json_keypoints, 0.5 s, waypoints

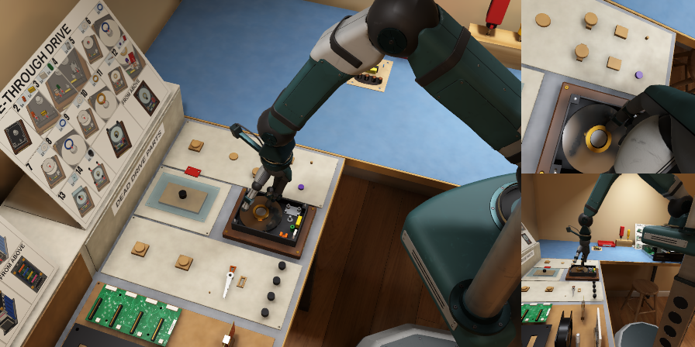R 384 373 73, -26 54 -80, 34 -73 -60, 48, tips 15 1 124, 15 86 126, 6 43 74. Base. Camera -339 606 1145, 59 -19 -79, -31 -95 0
{"arm": {"points": [414.8, 307.8, 169.3, 372.6, 397.8, 93.9, 395.5, 348.2, 52.8], "thumb": [15.4, 1.3, 124.4], "index": [15.2, 85.7, 125.7], "middle": [6.3, 43.5, 74.3]}, "base": [0.0, 0.0, 0.000]}

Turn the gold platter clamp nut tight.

{"arm": {"points": [453.8, 370.1, 168.1, 352.8, 368.1, 94.0, 410.1, 369.0, 50.7], "thumb": [15.6, 1.7, 124.3], "index": [15.4, 92.9, 125.7], "middle": [6.3, 43.5, 74.4]}, "base": [-0.1, 0.0, 0.000]}
